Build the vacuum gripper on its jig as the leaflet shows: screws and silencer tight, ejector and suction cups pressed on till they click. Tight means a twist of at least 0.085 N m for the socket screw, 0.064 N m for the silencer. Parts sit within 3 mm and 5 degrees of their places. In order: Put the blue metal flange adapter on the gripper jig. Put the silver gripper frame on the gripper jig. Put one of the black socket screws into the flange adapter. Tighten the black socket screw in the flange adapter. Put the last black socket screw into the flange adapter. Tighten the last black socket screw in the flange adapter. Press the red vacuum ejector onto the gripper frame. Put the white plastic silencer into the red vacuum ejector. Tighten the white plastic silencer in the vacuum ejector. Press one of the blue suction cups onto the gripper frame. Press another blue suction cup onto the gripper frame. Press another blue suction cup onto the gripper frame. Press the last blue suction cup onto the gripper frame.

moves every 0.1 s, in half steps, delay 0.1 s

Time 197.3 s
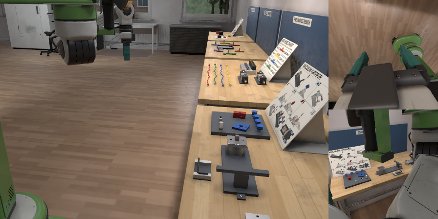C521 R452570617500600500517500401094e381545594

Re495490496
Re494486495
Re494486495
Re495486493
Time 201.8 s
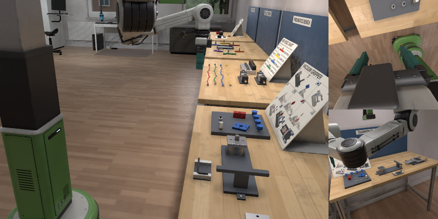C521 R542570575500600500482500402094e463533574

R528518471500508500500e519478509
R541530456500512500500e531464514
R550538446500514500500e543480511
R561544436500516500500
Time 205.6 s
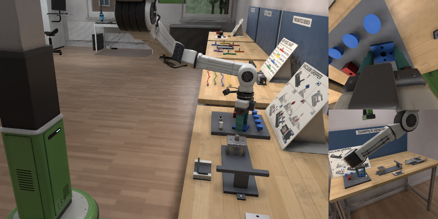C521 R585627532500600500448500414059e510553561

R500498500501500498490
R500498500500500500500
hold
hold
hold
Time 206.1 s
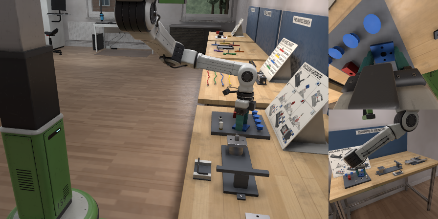C521 R586627532500600500448500414059e510553561

hold
R498488499
R498476499500504500500
R495466490500526500500
R491460476500552500500
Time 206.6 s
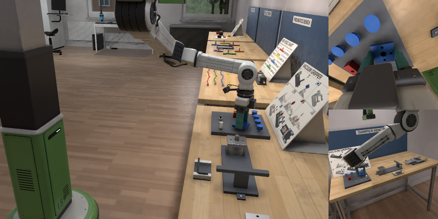C521 R585624532500600500445500416059e509552562

R486458458500576500500
R481460443500594500500e519460511
R477464429500602500500e526456510
R473466421500602500500
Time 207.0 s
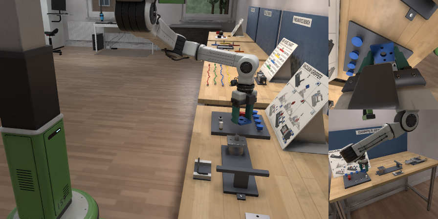C521 R582615522501600500407501462059e511545565

R472468414499602502500
R472472414499602502500
R470478413500602500500
R472482414500602500500
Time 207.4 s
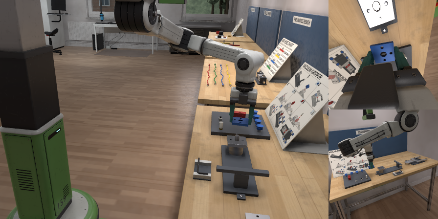C521 R576610506500600500404500528059e519538564

R473488418500602500500e556472475
R477494426500602500500e555472474
R479502439500602500500e548476476
R483510453500600500500
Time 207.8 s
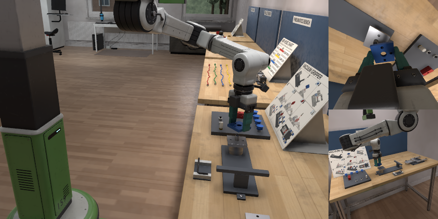C521 R570607487500600500459500591059e530532559

R489514470499584502500
R496514486499562502500
R498510496500534500500
hold
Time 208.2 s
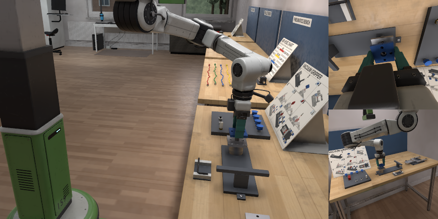C521 R568610481500600500514500599059e537530555

hold
R500498500500500500500
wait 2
R500500500
R499502502
R499506502
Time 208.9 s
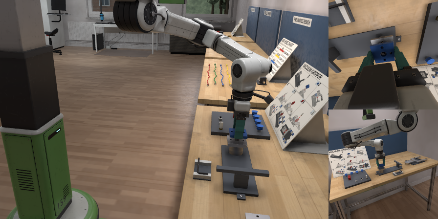C521 R568611481500600500516500599059e537529555

R500508500
R500512500
R500514500
R500516500
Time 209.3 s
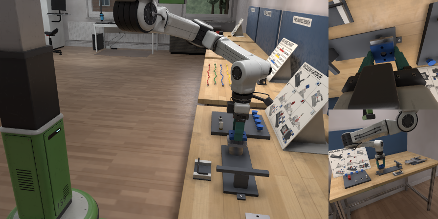C521 R568613482500600500516500599059e537531555

R500514500
R500510500
R500506500
hold
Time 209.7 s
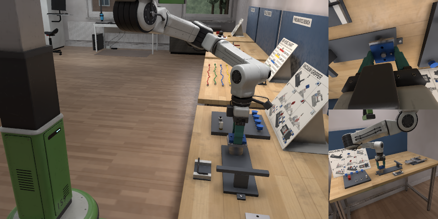C521 R568616482500600500516500599059e537532554

R500500500
hold
hold
R500500500500500500514
R500500500500500500513
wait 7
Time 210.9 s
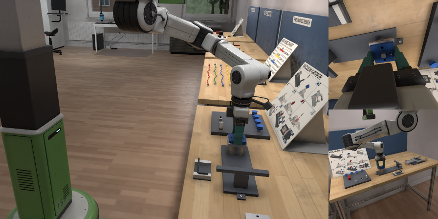C521 R568616482500600500516500599059e537533554

hold
hold
hold
R500484500
R498470496
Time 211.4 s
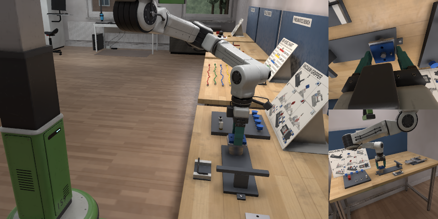C521 R568616482500600500516500599072e537533554

R497464482
R497466460500498500508
R494474434500488500500
R493484411500474500500
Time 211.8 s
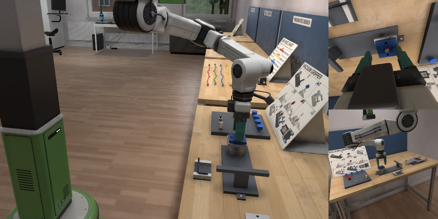C521 R568610479500600500515500599072e540530552

R490490393500462500500
R489494384500454500500
R488496380500450500500e559532400
R488498380500448500500
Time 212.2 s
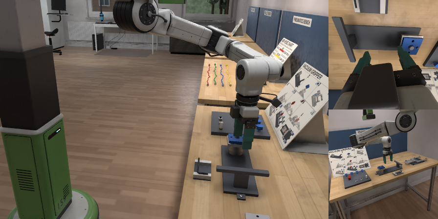C521 R566607459500600500494500600080e551536536

R489500379500448500500
R489502379498448499500
R488502380498450499500
R489504382500450500500e521520382
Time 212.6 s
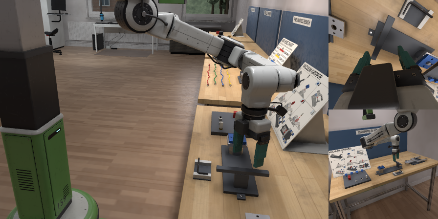C521 R563607430500600500452500588080e561544512

R488506380500448500500
R488506380500448497500
R489508382498450499500
R489508382498450499500
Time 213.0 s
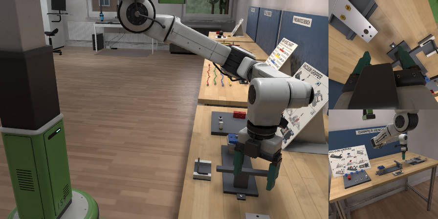C521 R560608404500600501423500564080e563548486

R490512390498448499500e486502392
R492512400498450499500
R496512419498458499500
R497514436498470499500
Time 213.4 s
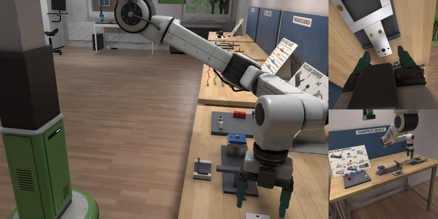C521 R557611380500600500405500531080e559549463

R499514456498484499500
R500514473498494499500
R499510489
hold
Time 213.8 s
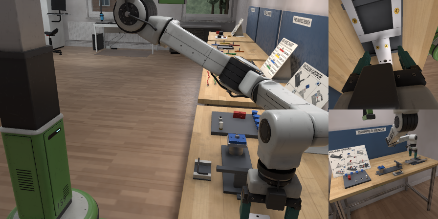C521 R556613370500600500401500517080e556550452

hold
R502498501
R502502501
R506514502
R510528506500498500500
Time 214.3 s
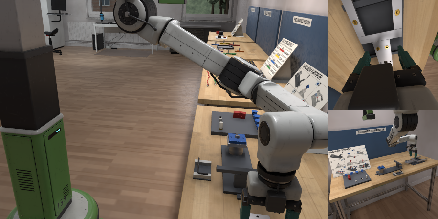C521 R556614369500600500401500517080e555550452

R509540505
R503546503
R498544499
R500534500
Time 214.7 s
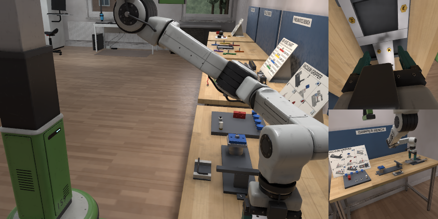C521 R558622370500600500401500516080e554553452

R500522500e497502497
R500514500500500500460
R500506500500500500460
R500502500500500500460
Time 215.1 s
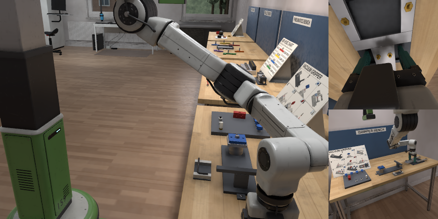C521 R558628370500600500401500516080e552555452

R500498500500500500460
R500498500500500500460
R500498500500500500460
R500498500500500500490
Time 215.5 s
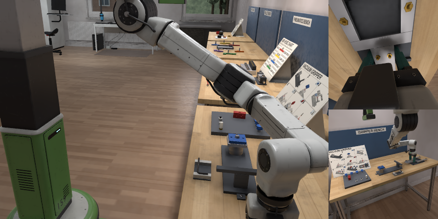C521 R558628370500600500401500516060e552555452

R500498500500500500490
R500498500500500500490
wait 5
R500484500
R500466503
R501450517
R502442537
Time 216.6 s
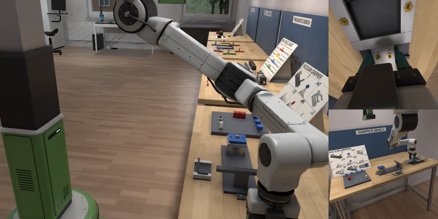C521 R558624371500600501401500516060e553554452

R504444565
R504450589e527496593
R504460610e523500613
R507466623e514502624
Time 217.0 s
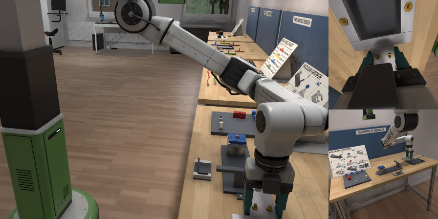C521 R559613386501600500401501516060e559552466

R509474630e503504630
R507480631e495502631
R507484631e483502632
R509488633e473498631
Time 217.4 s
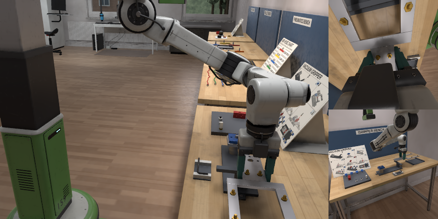C521 R561609414501600500401501516060e560553493

R507492634e463494630
R507496631e453492626
R505500622e448490614
R506506609e446492599
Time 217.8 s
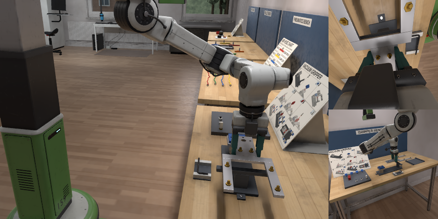C521 R563608439500600500401500516060e553552521

R506508590e451492580
R506510572500498500500e457494561
R502512549e467498540
R501512530e479500524
